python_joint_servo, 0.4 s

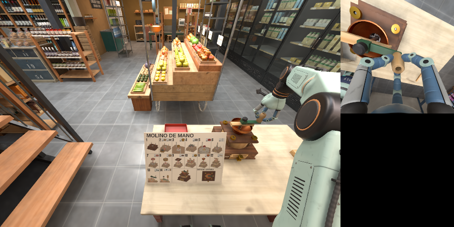R joints 31 33 60 6 74 68, 528 -307 280, 8 -3 -100, -17 -98 2, 22, tips 0 -18 145, 17 10 145, -18 10 146. Torso joints 222. Base. Head 0 41. Camera 59 210 717, 75 0 -66, 0 -100 0
arm.servo_j([0.541, 0.570, 1.049, 0.106, 1.295, 1.189])
arm.gripper.move(0.022)
arm.move_thumb(0.000, -0.018, 0.145)
arm.move_index(0.017, 0.010, 0.145)
arm.move_middle(-0.018, 0.010, 0.146)
torso.move(0.222)
base.move(0.000, 0.000, 0.000)
head.move(-0.001, 0.722)

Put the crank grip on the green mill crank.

arm.servo_j([0.541, 0.571, 1.051, 0.106, 1.292, 1.188])
arm.gripper.move(0.024)
arm.move_thumb(0.000, -0.020, 0.145)
arm.move_index(0.019, 0.011, 0.146)
arm.move_middle(-0.020, 0.011, 0.146)
